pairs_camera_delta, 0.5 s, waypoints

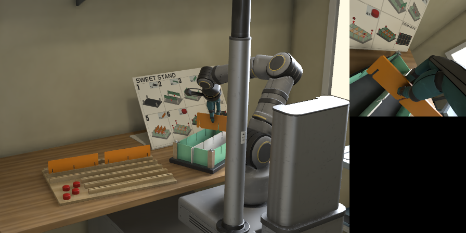R 147 9 1952, 1 95 32, 40 -30 87, 0, tips 13 32 104, 17 43 106, 3 44 106. Base. Camera 1597, 0 -95 -30

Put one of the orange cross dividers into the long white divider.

position x=+20 y=-3 z=+62 rotation rx=+1.1 ry=+11.4 rz=+2.8 thumb thumb_x=+1 thumb_y=+11 thumb_z=-4 index index_x=-1 index_y=-8 index_z=-3 middle middle_x=+0 middle_y=-4 middle_z=-2 | base forward=+0 left=+0 turn_left=+0.0
